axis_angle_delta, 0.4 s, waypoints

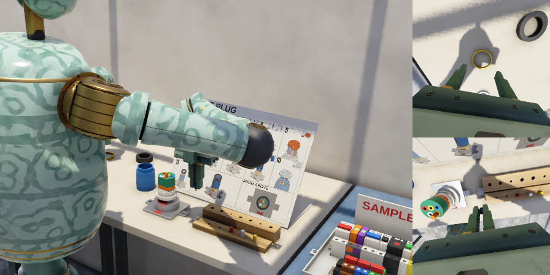R 392 -141 119, 0 0 -100, 32 -95 0, 9. L 444 397 76, 0 1 -100, -19 -98 -1, 64. Base. Camera -456 -1060 748, 64 67 -37, 73 -69 2

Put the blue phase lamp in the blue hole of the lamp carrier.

right position: -0.2 8.2 4.3; rotation: 0.13 0.97 -0.20 0.1; gripper: 0.6
left position: 0.0 0.0 0.0
base: 0.0 0.0 0.0
